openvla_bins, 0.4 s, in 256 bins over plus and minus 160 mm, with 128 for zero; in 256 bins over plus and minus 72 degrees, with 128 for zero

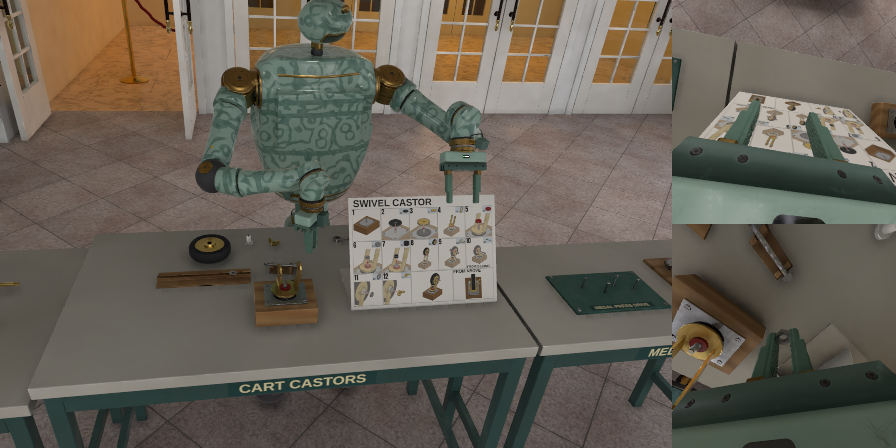R -69 61 1433, -3 86 50, 43 -44 79, 16. L 330 -66 1340, 0 100 1, -99 0 -12, 60. Base. Camera 902, 6 -86 -50

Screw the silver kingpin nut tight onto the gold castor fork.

89 134 73 126 177 160 1 128 128 128 128 128 128 140 128 128 128
